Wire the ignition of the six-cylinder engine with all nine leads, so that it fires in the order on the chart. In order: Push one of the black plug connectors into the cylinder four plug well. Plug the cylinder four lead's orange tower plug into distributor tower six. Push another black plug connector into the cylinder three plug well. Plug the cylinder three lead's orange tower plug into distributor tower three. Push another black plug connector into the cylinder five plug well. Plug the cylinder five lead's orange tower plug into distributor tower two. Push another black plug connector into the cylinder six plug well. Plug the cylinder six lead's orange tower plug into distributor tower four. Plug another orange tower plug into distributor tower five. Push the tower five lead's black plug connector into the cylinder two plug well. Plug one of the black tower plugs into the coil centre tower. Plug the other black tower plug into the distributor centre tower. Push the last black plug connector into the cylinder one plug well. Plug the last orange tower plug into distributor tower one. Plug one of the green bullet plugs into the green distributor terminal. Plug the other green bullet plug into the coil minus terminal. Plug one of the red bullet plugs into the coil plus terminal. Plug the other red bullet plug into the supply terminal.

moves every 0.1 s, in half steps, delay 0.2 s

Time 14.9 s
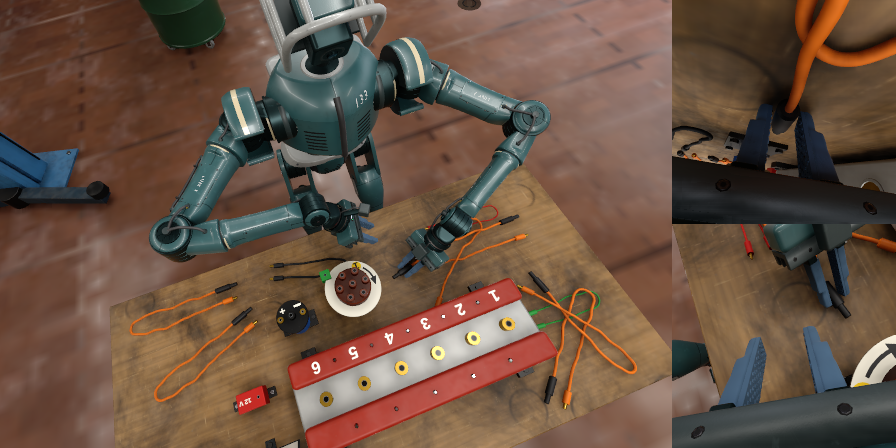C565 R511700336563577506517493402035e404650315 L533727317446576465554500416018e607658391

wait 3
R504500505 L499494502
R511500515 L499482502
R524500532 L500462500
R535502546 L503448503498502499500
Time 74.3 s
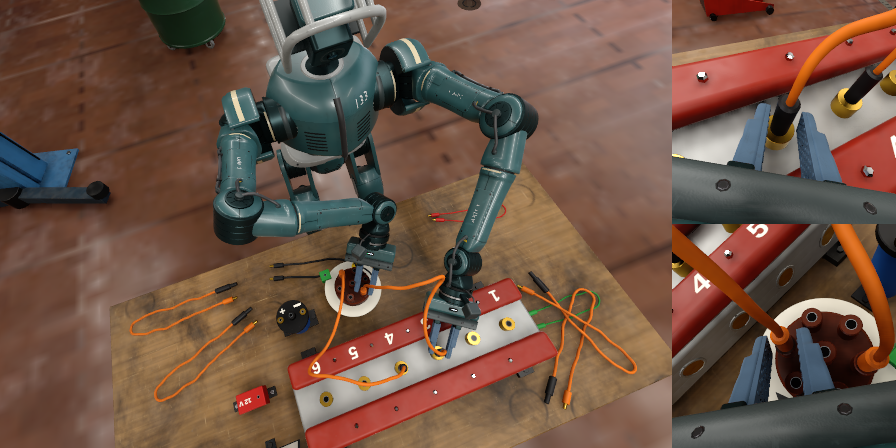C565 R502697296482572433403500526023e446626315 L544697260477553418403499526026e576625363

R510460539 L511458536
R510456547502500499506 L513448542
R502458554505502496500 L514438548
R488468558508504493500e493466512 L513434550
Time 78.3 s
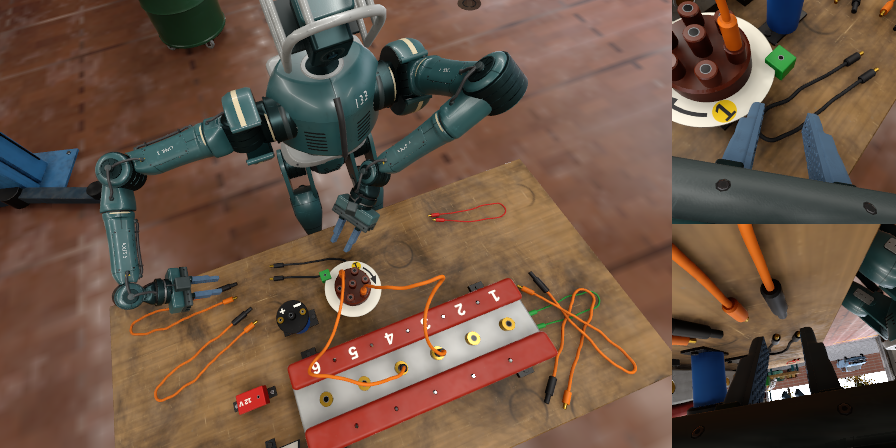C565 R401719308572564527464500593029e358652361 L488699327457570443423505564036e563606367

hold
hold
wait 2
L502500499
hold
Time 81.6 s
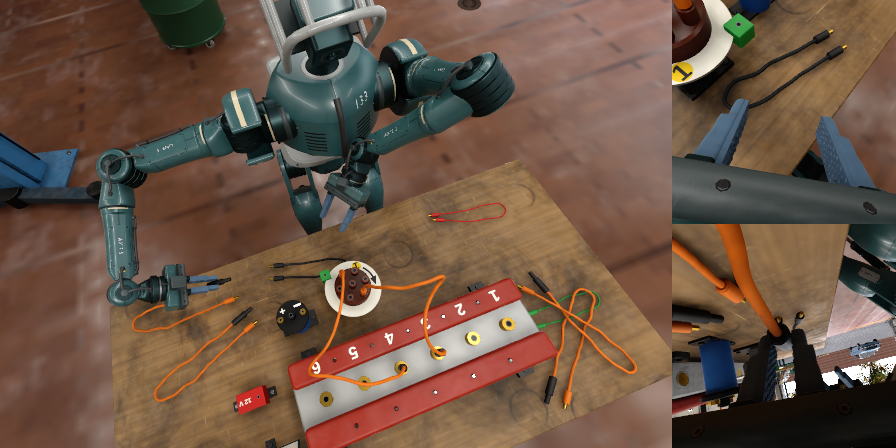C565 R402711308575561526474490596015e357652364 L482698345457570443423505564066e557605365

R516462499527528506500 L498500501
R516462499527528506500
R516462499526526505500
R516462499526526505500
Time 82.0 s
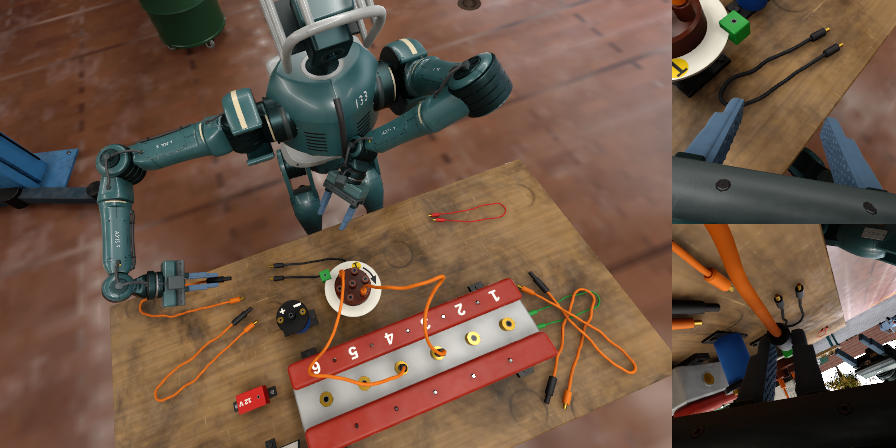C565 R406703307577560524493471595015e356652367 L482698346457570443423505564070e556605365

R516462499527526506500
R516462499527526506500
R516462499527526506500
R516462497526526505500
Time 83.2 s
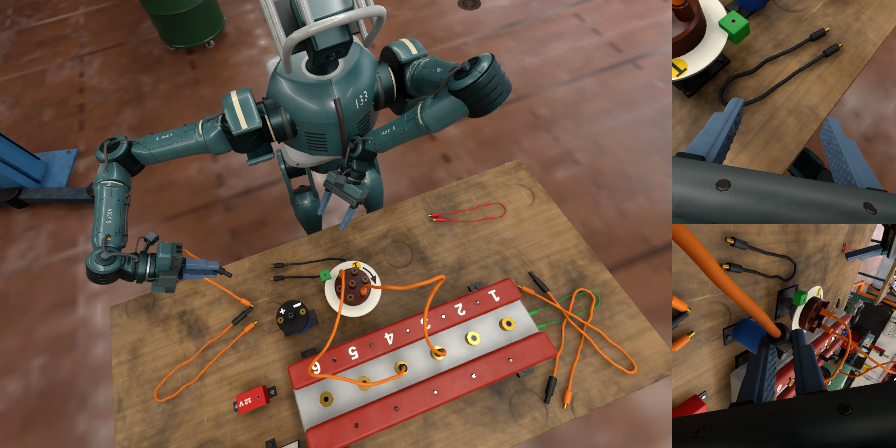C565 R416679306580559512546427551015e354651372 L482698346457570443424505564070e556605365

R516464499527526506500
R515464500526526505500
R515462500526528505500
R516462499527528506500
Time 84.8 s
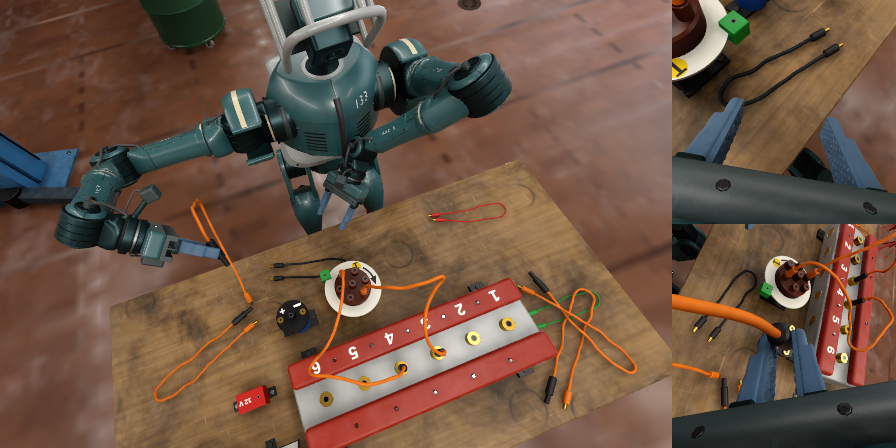C565 R429647305573568502559439447015e358647361 L482698346457570443423505564070e556605365

R515464500528528504500
R515462500526526505500
R515464500527526506500
R517464501527526506500e519478471
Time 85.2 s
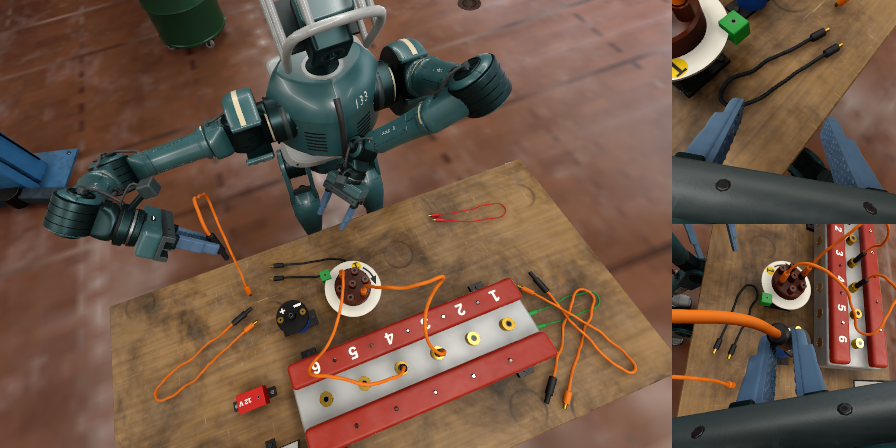C565 R432639305571571502548454425015e361645354 L482698346457570443423505564070e556605365

R515464502526526505500
R515464502526524505500
R515464500527526506500
R515464500527526506500
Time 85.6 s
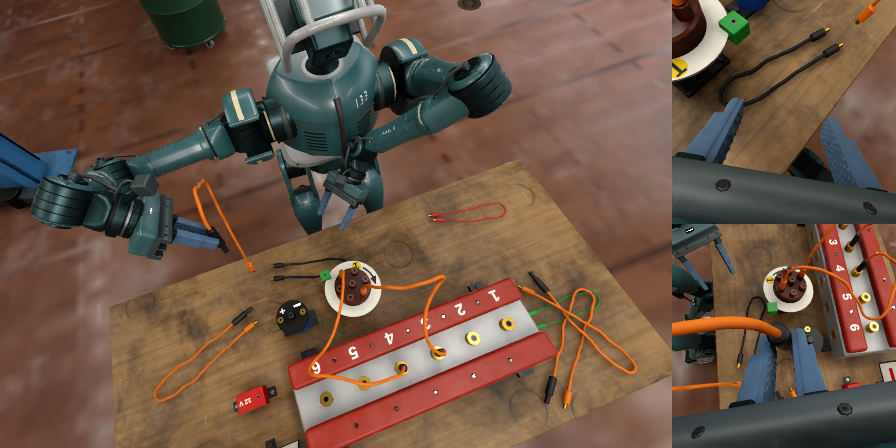C565 R436631305568573503534472410015e364641347 L482698346457570443424505564070e556605365

R513466502525524505500
R513470500522520504500
R508478500516516504500
R506488500509510502500
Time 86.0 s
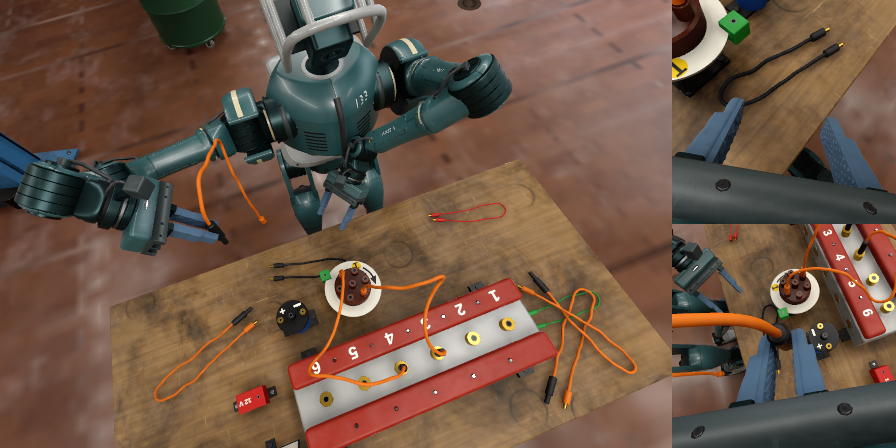C565 R439623305565576505517491402015e369636341 L482698346457570443423505564070e556605365

R502494501504504501500
hold
hold
hold
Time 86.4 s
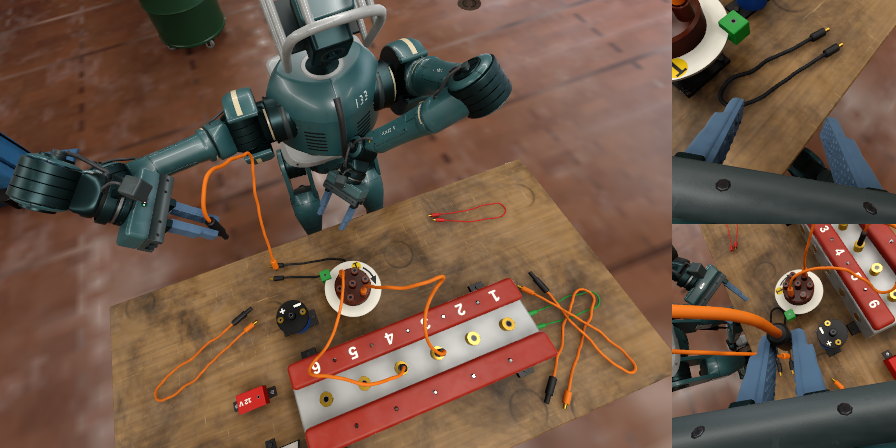C565 R440620305564577505509500400015e372634339 L482698346457570443424505564070e556605365

hold
hold
hold
hold
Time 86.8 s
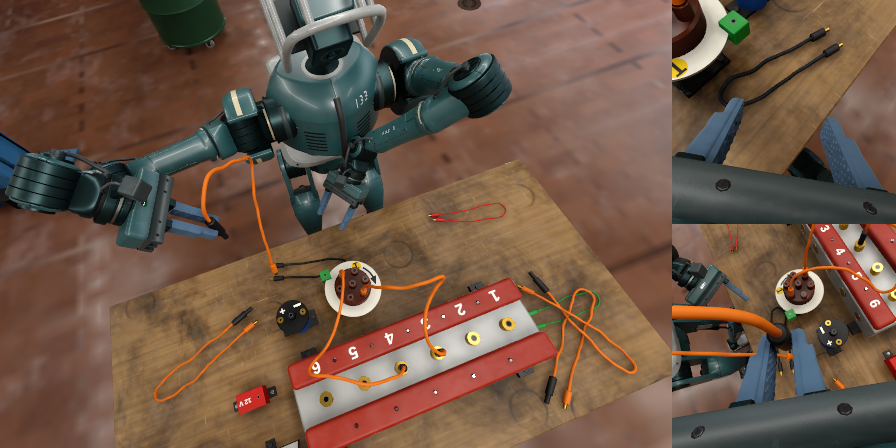C565 R440620305564577506509500400015e372634339 L482698346457570443424505564070e556605365

hold
hold
hold
hold
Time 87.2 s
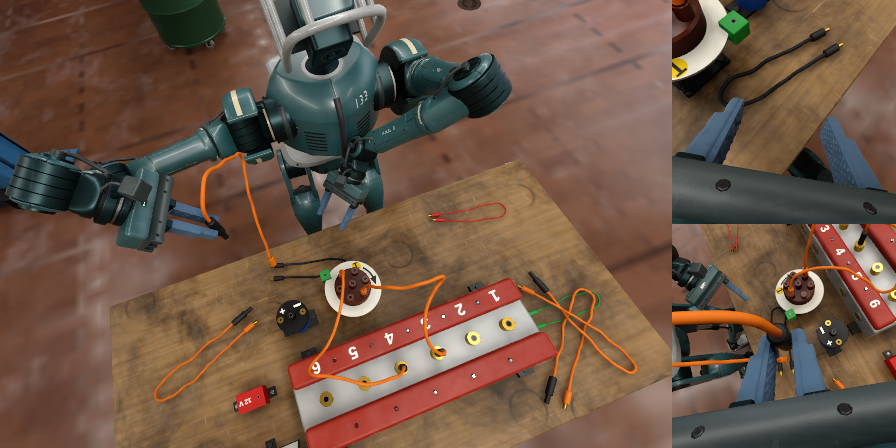C565 R440620305564577506509500400015e372634339 L482698346457570443423505564070e556605365

hold
hold
hold
hold
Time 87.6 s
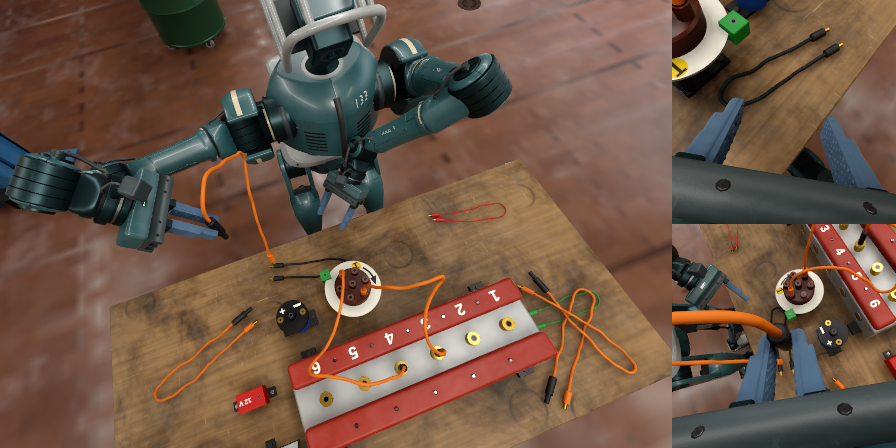C565 R440620305564577506509500400015e372634339 L482698346457570443423505564070e556605365

hold
hold
hold
hold
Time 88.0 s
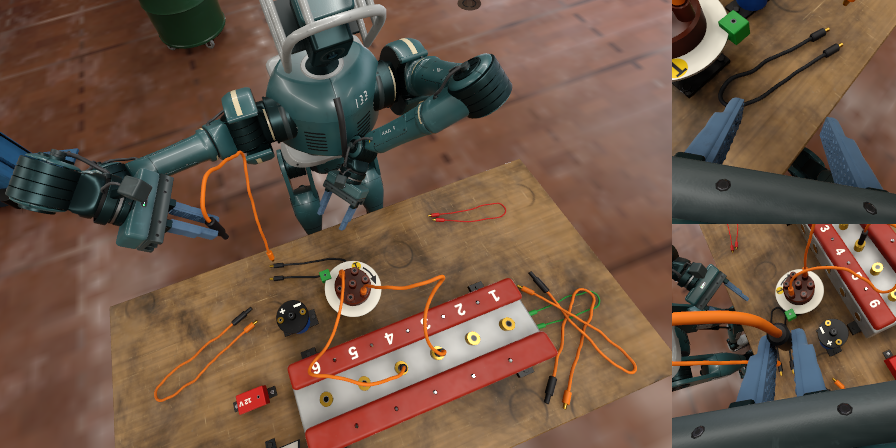C565 R440620305564577506509500400015e372634339 L482698346457570443423505564070e556605365

hold
hold
hold
hold
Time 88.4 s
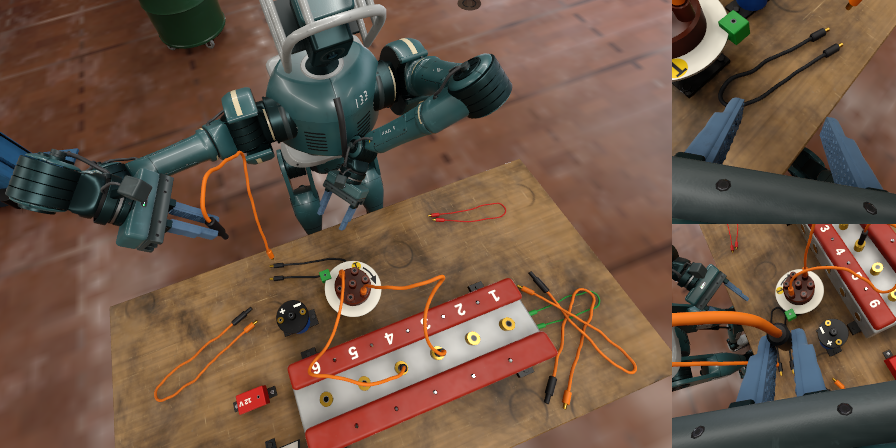C565 R440620305564577506509500400015e372634339 L482698346457570443423505564070e556605365

hold
hold
hold
hold
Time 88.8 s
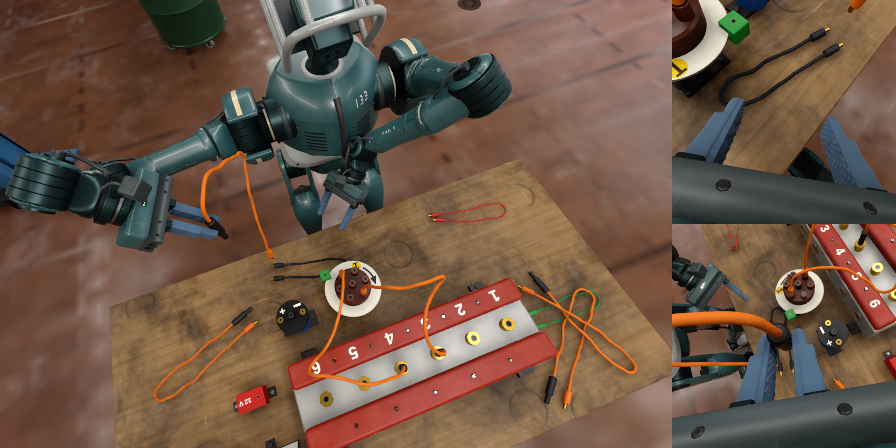C565 R440620305564577506509500400015e372634339 L482698346457570443423505564070e556605365

hold
hold
hold
hold
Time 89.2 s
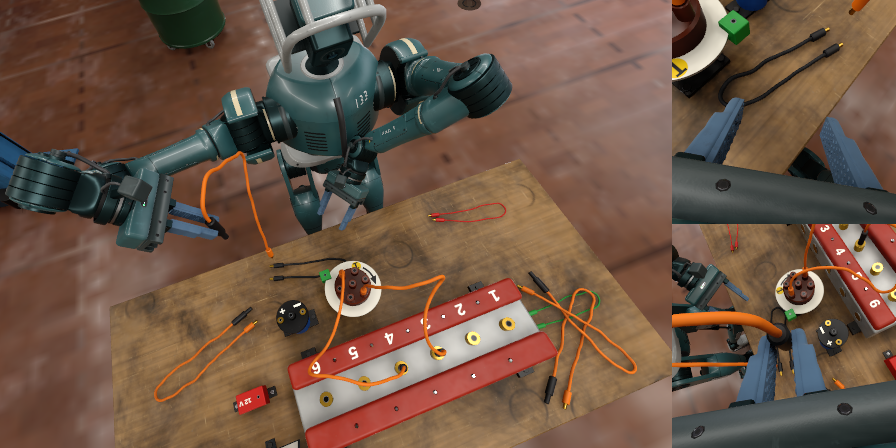C565 R440620305564577506509500400015e372634339 L482698346457570443423505564070e556605365

hold
hold
hold
hold
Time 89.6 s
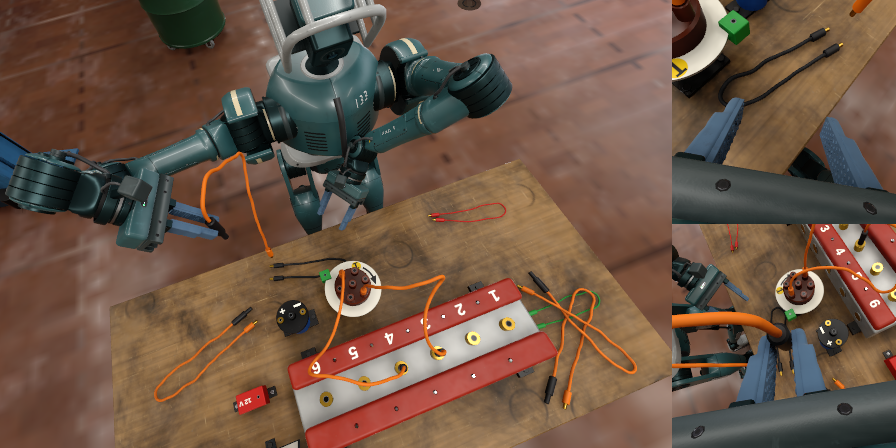C565 R440620305564577506509500400015e372634339 L482698346457570443423505564070e556605365

hold
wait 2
R508500498 L496500499
R517500495 L489502499499500502466
R537500491501500502500 L478504496497500505500
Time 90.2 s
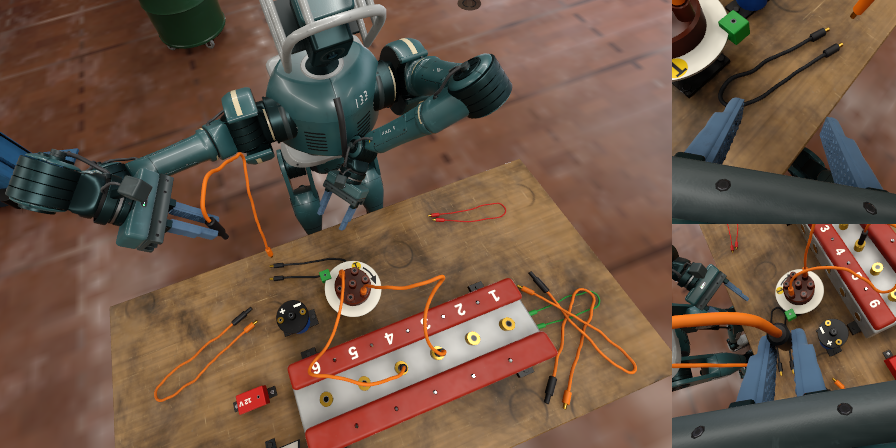C565 R440620305564577506509500400015e372634339 L482698346457570443423505564070e556605365

R555500488 L469506495498500507503
R562500485499500504500 L466506491498502507500
R558500485 L467506493497502505500
R545500489 L475504495497500503500
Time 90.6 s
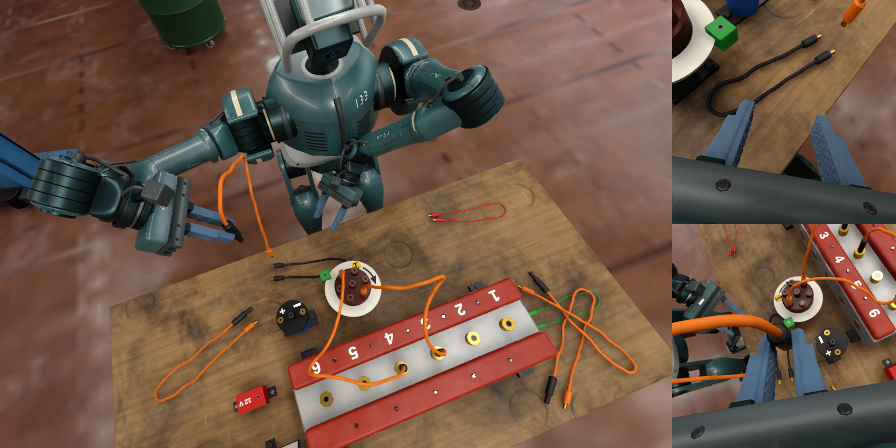C565 R449620303563577506509500400015e375632336 L477699345454568442423503564057e554609362

R527500494500500500500 L486504496499500502500e486506496
Re506490498 L493502498
hold
hold
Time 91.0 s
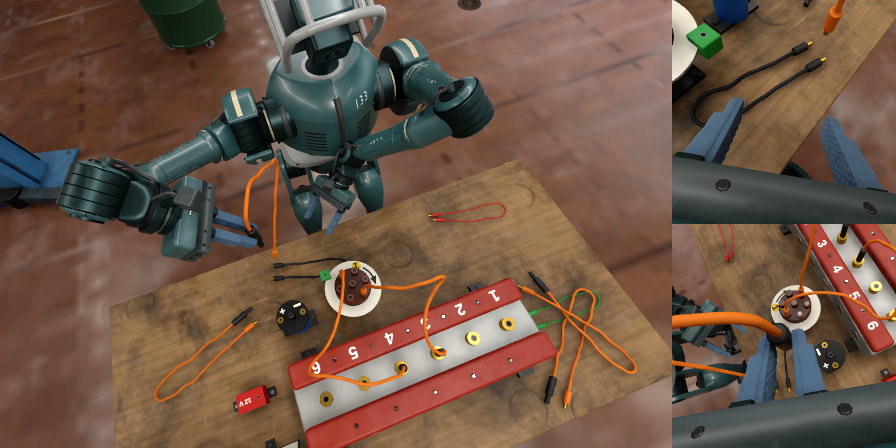C565 R457620301562579505509500400015e381630331 L472700344453566442424502564070e550612359

R500502500
hold
hold
hold
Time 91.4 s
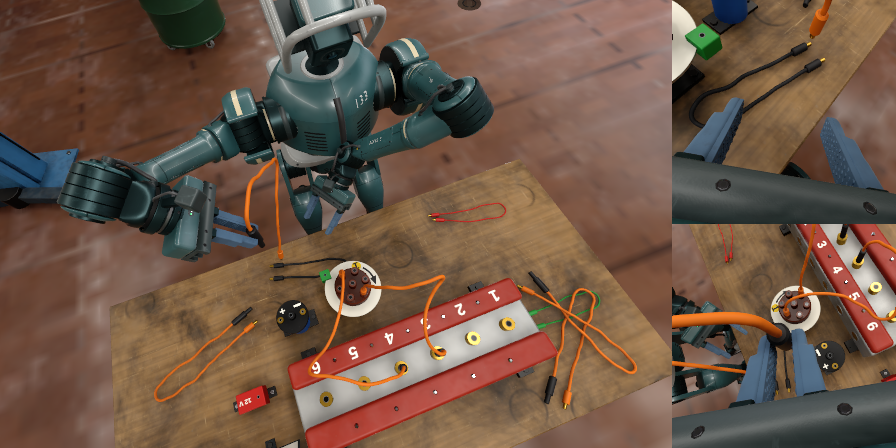C565 R457620301562578505509500400015e381629332 L472700344452566442424502565070e550612359

hold
hold
hold
hold
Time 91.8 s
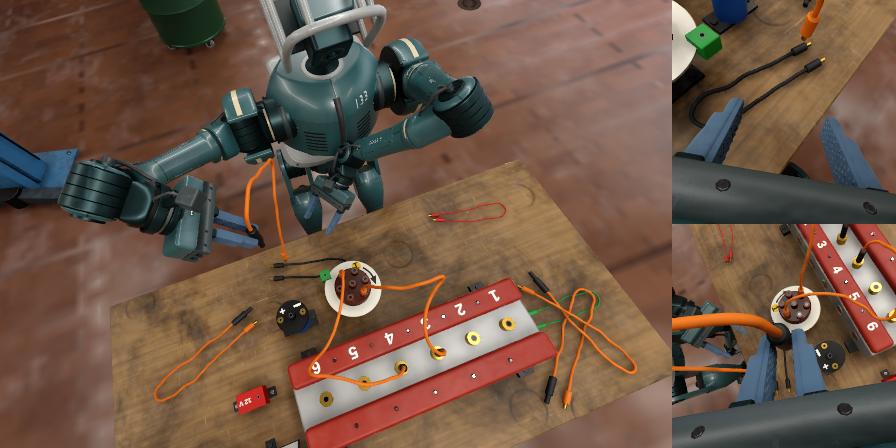C565 R457620301562578505509500400015e381629332 L472700344452566442424502565070e550612359

hold
hold
hold
hold
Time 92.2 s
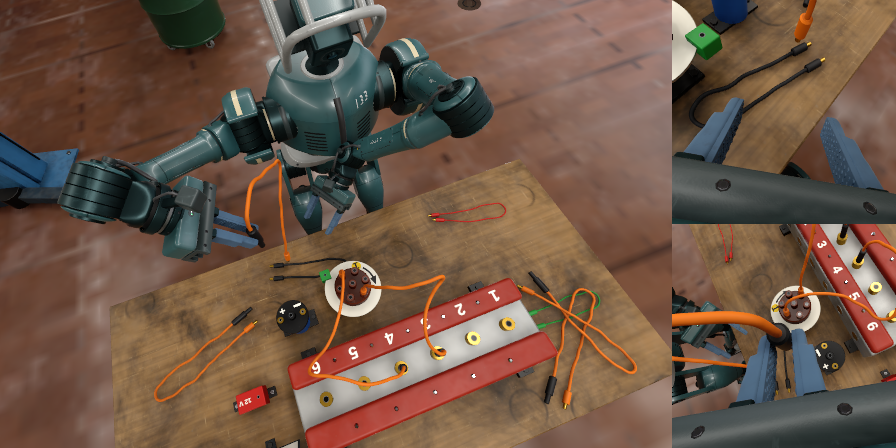C565 R457620301562578505509500400015e381629332 L472700344452566442424502565070e550612359

hold
hold
hold
hold
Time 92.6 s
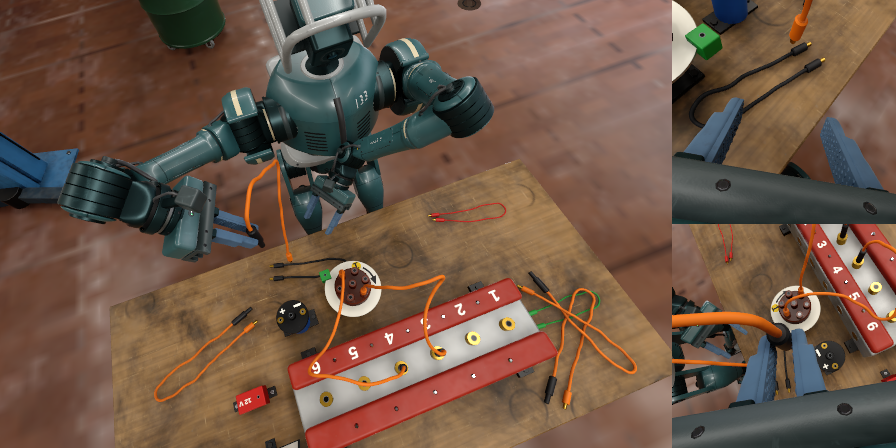C565 R457620301562578505509500400015e381629332 L472700344452566442424502565070e550612359

hold
hold
hold
hold
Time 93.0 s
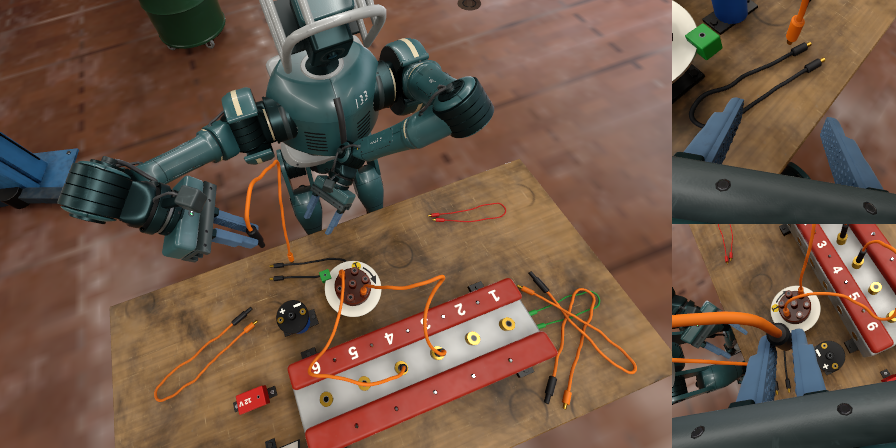C565 R457620301562578505509500400015e381629332 L472700344452566442424502565070e550612359

hold
hold
hold
hold
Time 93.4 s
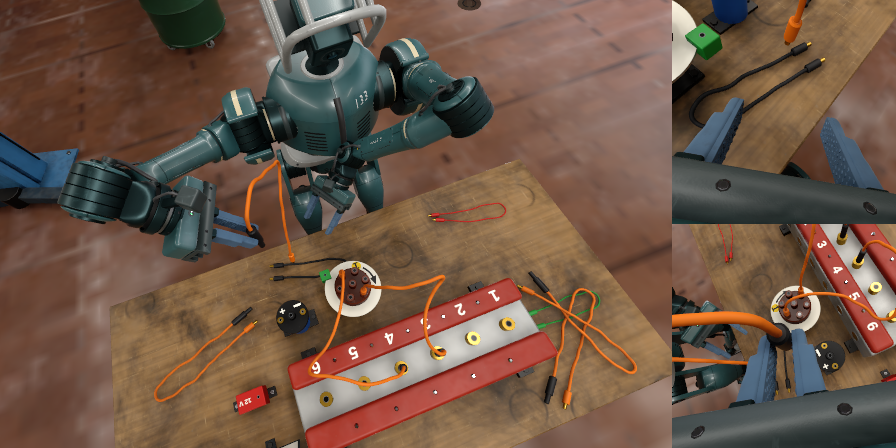C565 R457620301562578505509500400015e381629332 L472700344452566442424502565070e550612359

hold
hold
hold
hold
hold
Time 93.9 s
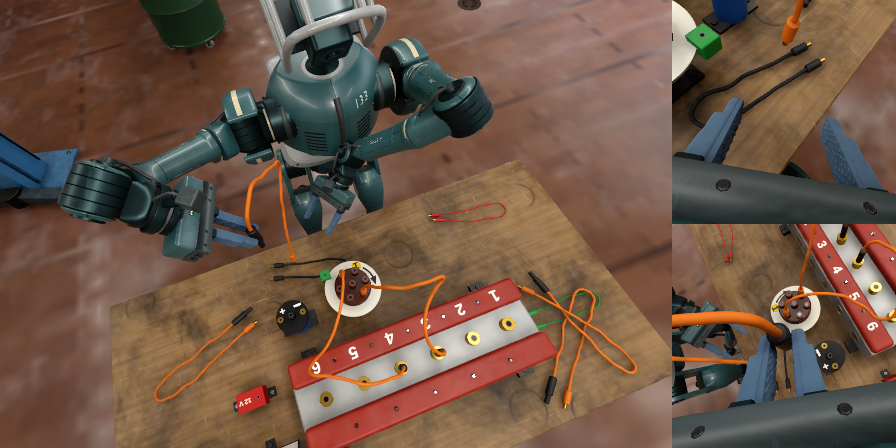C565 R457620301562578505509500400015e381629332 L472700344452566442424502565070e550612359

hold
hold
hold
hold
hold
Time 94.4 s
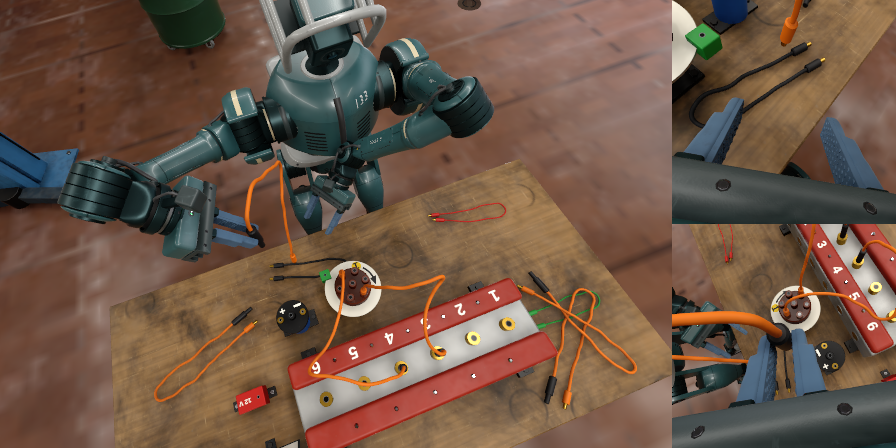C565 R457620301562578505509500400015e381629332 L472700344452566442424502565070e550612359

L498500494500500500465
L494500487501500498500
L486502473502500493500
L475504459503498489500
L470506450502498487500
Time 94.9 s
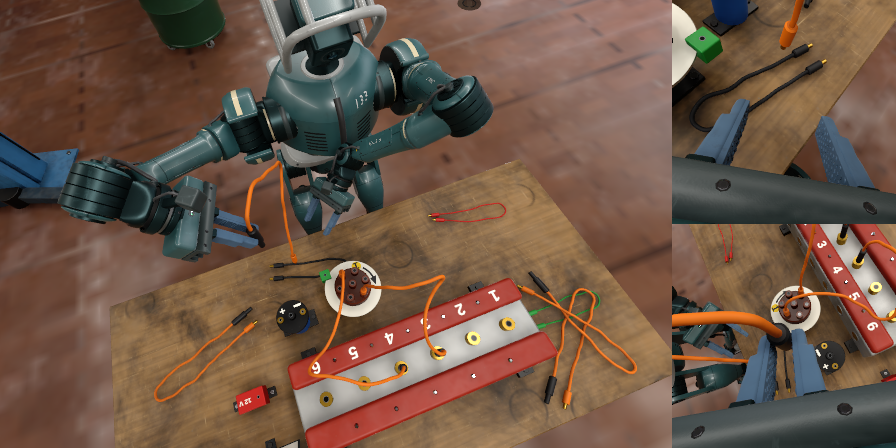C565 R457620301562578505509500400015e381629332 L471700342453567442424503565056e549611359

L467506447503500489500e457492503
L468506451502500491500e473510494
L471506461e487524485
L480504475e498526486
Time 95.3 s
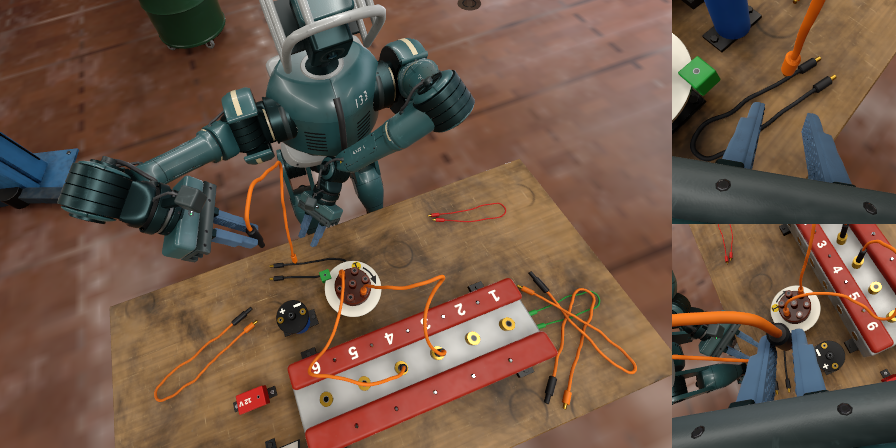C565 R457620301562578505509500400015e381629332 L464701331460572443424508564035e540609360

L487502483e503520489
Le502512493
hold
hold
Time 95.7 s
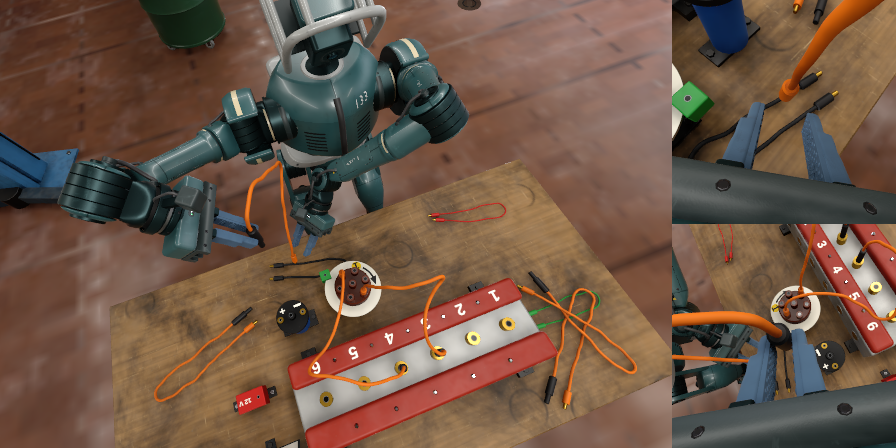C565 R457620301562578505509500400015e381629332 L461702326461572443424509564035e539613358

hold
L496500495e501508498
L492500488498500499500e502516493
L488500481e505526488
L485502477498500501500e506532486
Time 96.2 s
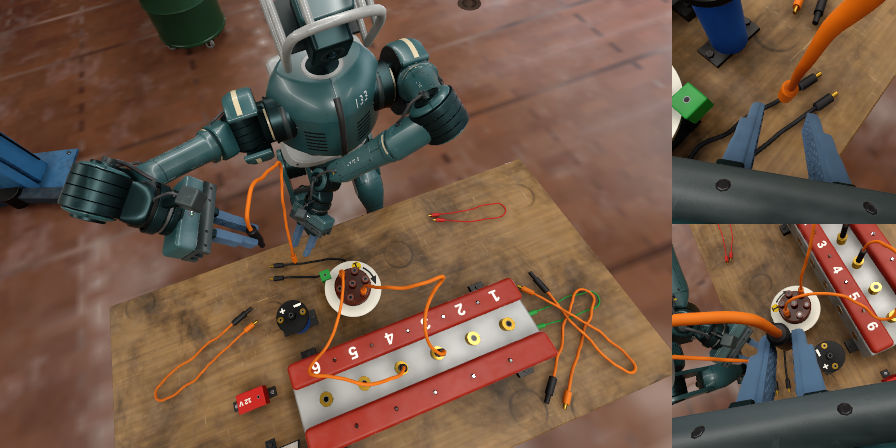C565 R457620301562578505509500400015e381629332 L460702326461572443424509564035e539614357

L485506479498500501500e504534486
L487510485e500530487
L491510490
L494508493
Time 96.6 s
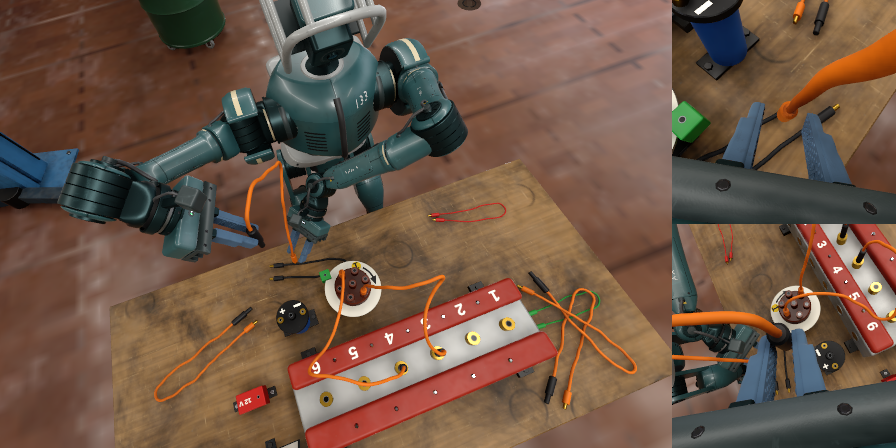C565 R457620301562578505509500400015e381629332 L457703321461572442424510564035e540620354

hold
hold
L500500500500500500465
hold
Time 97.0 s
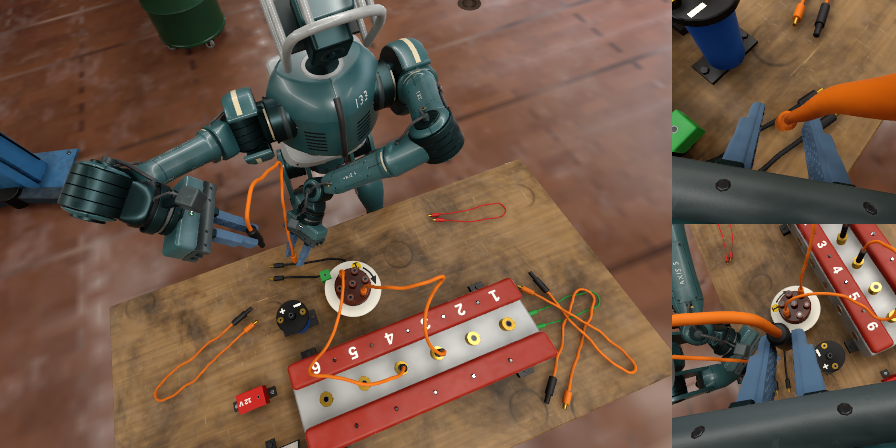C565 R457620301562578505509500400015e381629332 L456705320461571442424510564035e539623353

hold
hold
hold
hold
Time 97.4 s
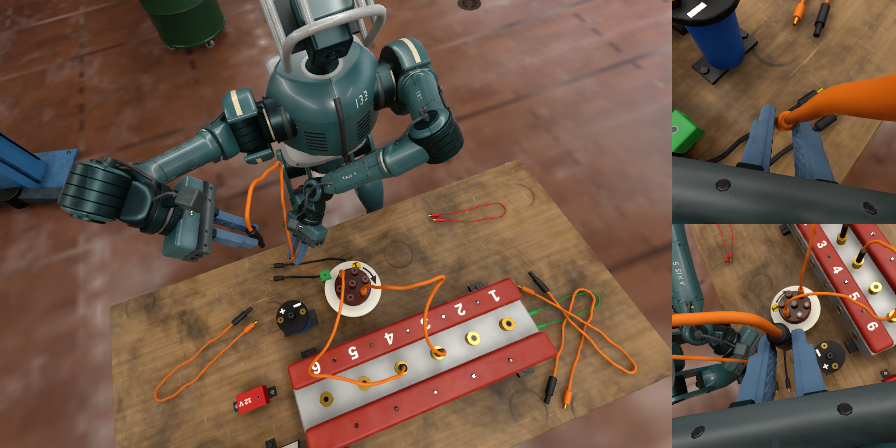C565 R457620301562578505509500400015e381629332 L456705320461572442424510564015e539623353

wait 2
R508500491501502502500 L504496505
R521504479501504502500 L509490510
R538508461498506501500 L523482514
R549514441496508501500 L536476516504498499500
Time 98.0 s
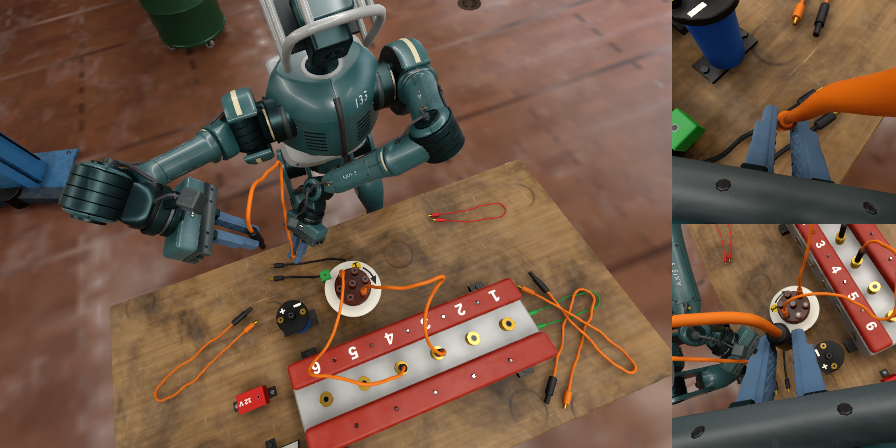C565 R458620300561579505508500400015e381628331 L456704321461571442424510564014e540623353

R555520425497510503500 L552470514506496498500
R556524416496512501500 L564468510508496498500e554458527
R554532415496514501500 L570468502508496498500e558458533
R550538416496514501500 L571470493510496497500e557458537
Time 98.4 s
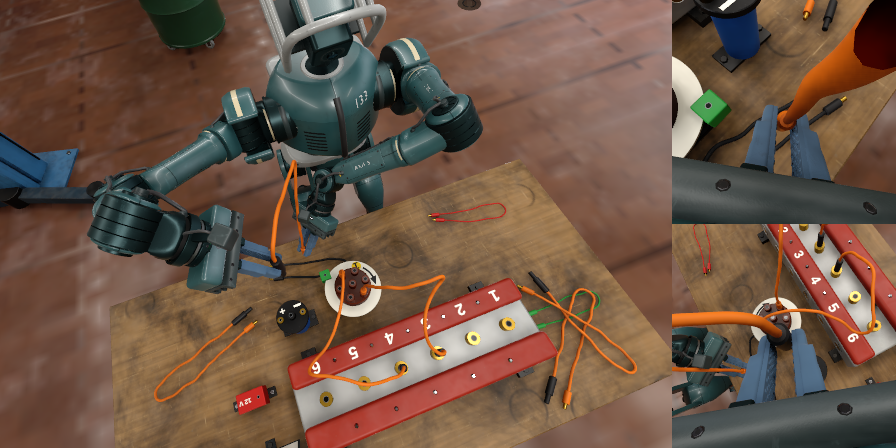C565 R469624286560580500502498400015e389627326 L465698324463573443423509563014e547618356

R547550419496516501500 L571472485510494499500e553460538
R542560425498516499500 L571474479510494499500
R534568433499516498500 L570474477508494498500
R529574437499518498500 L570470475508492498500
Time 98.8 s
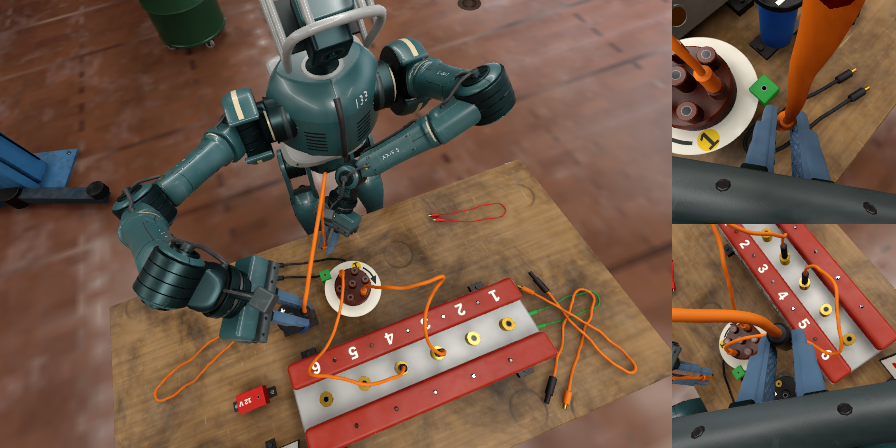C565 R479633269559580492492496400015e400627320 L481692322465577447421506561014e559609363

R524580442499518498500 L567466473508492500500
R521582446501516498500 L564466470508492500500
R525586453501514498500 L557466466506492500500
R532590461501514498500 L549466460504492501500
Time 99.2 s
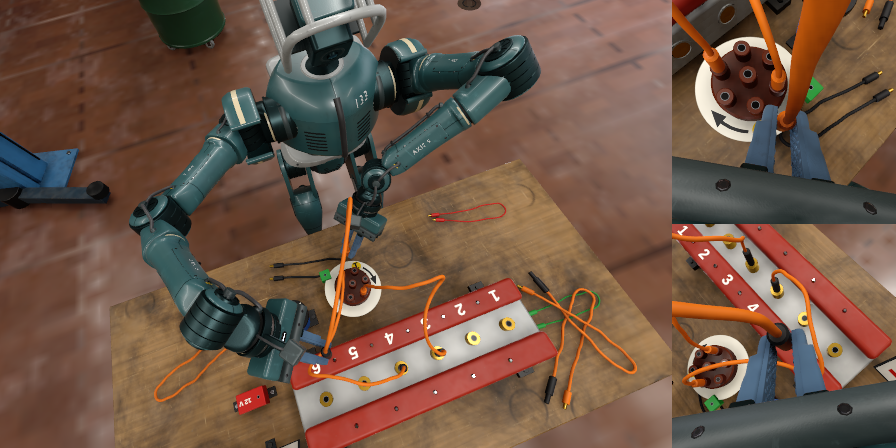C565 R485650256558580484480496402015e405633316 L495686316469581450418503557014e569603372

R539592471503512497500 L535478458502492501500e516508506
R544590478503510497500 L521496458501492502500e502510493
R545588482503510497500 L506518465e490514482
R540582486501508498500 L496534474498498501500
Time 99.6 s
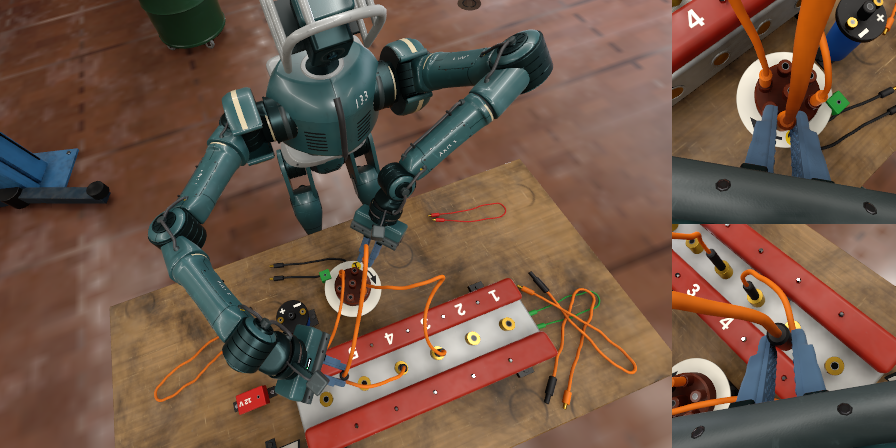C565 R493669248558579481471498404015e410640313 L505680308471582451414500552014e575604376

R529568491502504499500 L495536485496498501500
R515552495500502500500 L496530495
R506532498500502500500 L500520500
R502518501 L500512500
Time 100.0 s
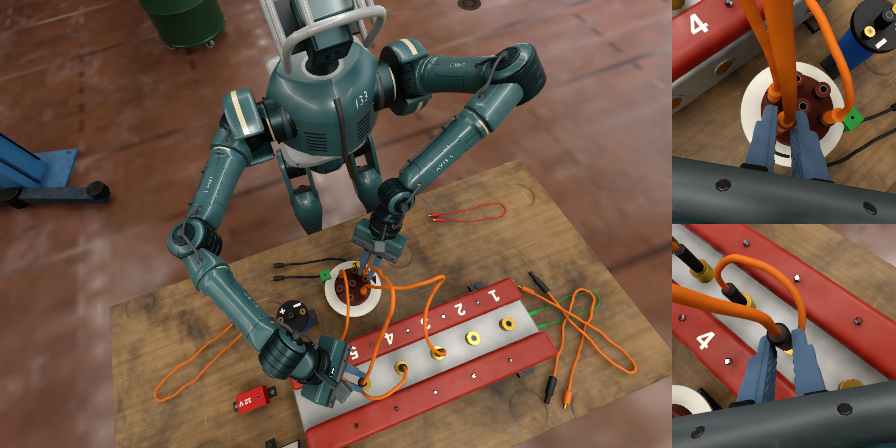C565 R500685246558579479466500406015e416648311 L504687303471581449413500550014e573607372

R502506499 L500506500
R500502500
hold
hold
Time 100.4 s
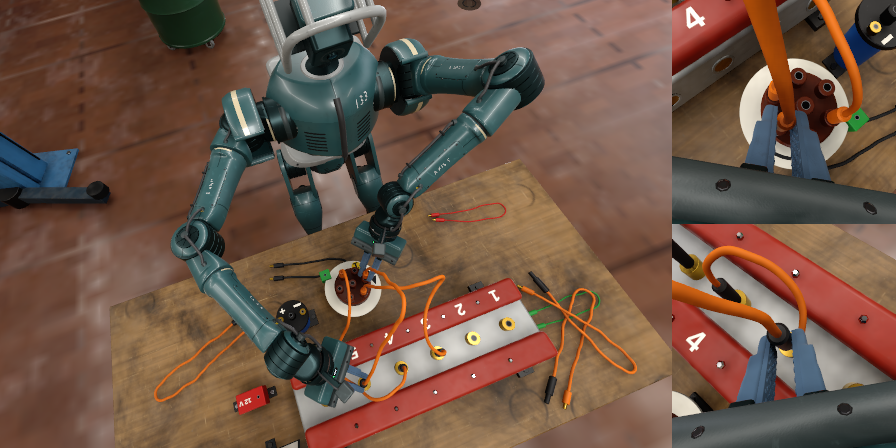C565 R500689245558579479466500406015e417650311 L504689303471581449413500550014e572608370

hold
hold
hold
R503510497 L498510501502500501500
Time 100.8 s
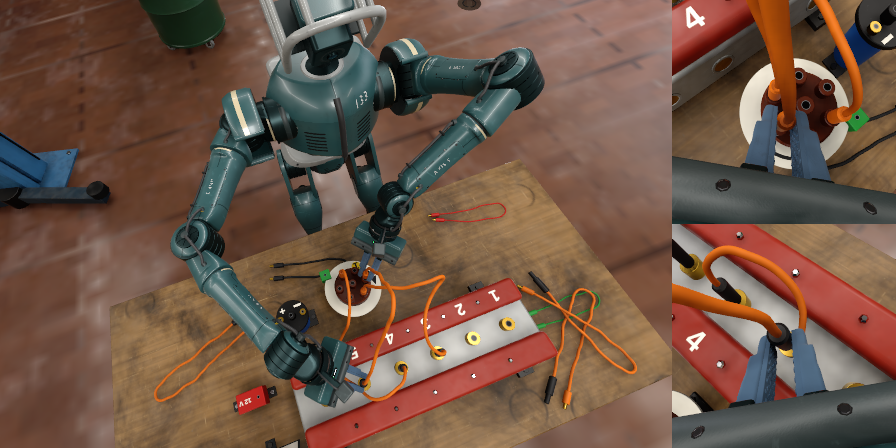C565 R500689245558579479466500406015e416650311 L504689303471581449413500550014e572608370

R507520496502500499500 L499518502
R505522496 L498520501
R501516498 L500514500
R500514500 L500512500
R500514500 L500514500
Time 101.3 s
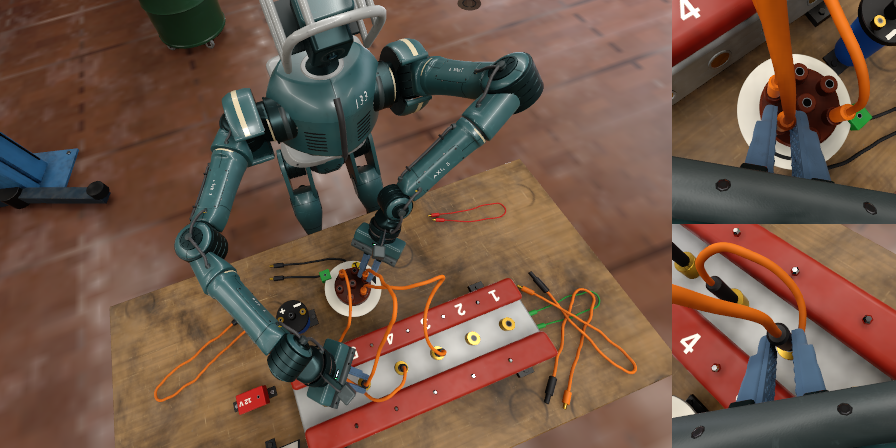C565 R501692245558579480466501406015e418651311 L504692303471582450413499550014e572609369

R500514500
R502512499502500499500
hold
hold
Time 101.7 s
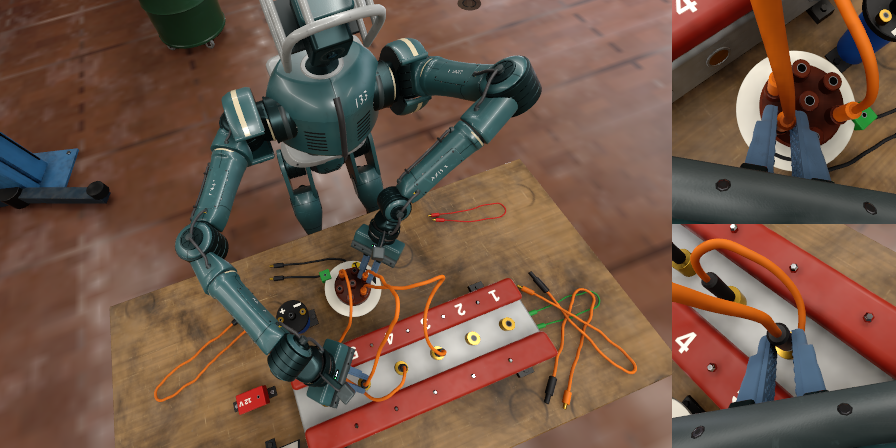C565 R501694245558579479466501406015e418653311 L504694303471581450413500550014e572610368

R502516499
R502530499
R502542499
R502542499
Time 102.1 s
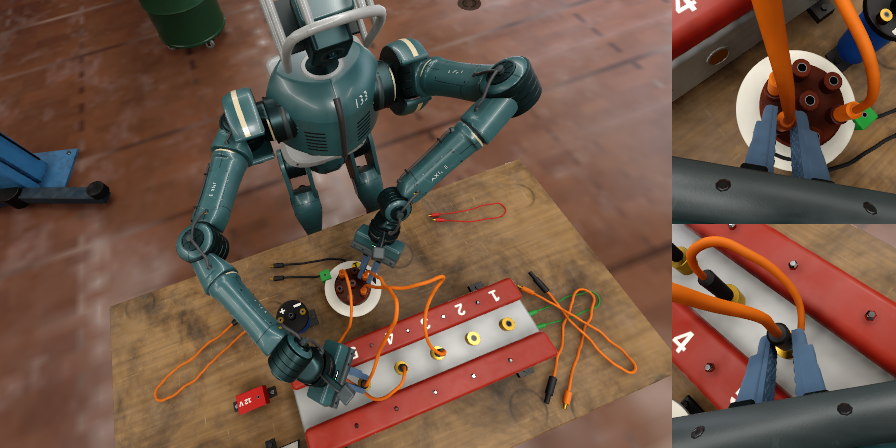C565 R501695245558579480466501406015e418653311 L504694303471582450413500550014e572611368

R502552499
R502554499
hold
R501540498
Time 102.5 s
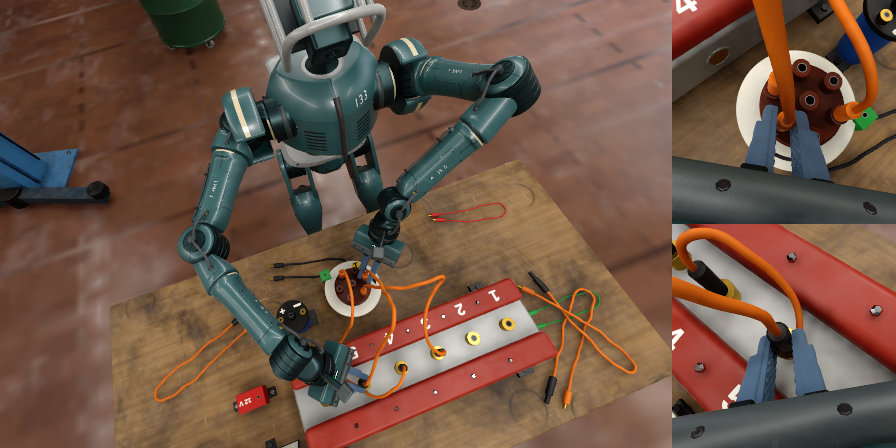C565 R501698245560577479466501406015e417655311 L504694303471581450413500550014e572611368

R501522498
R502502499
R502498499
L500502500
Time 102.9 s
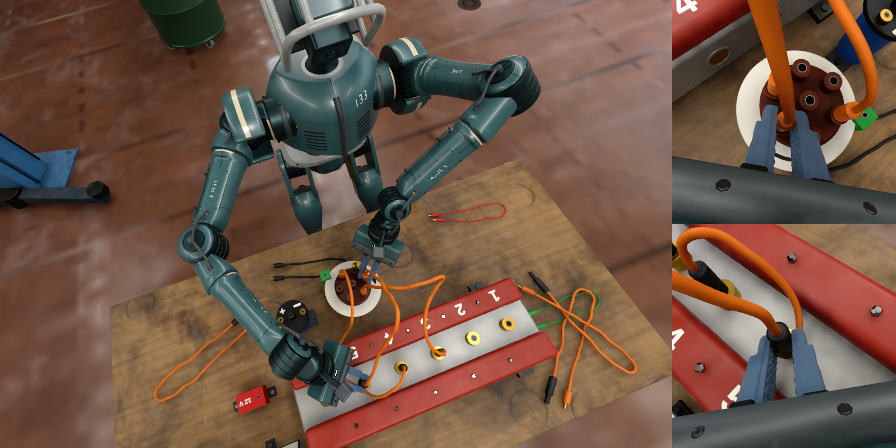C565 R501698245560577479466501406015e417656311 L504694303471581450413500550014e572611368

hold
hold
hold
hold
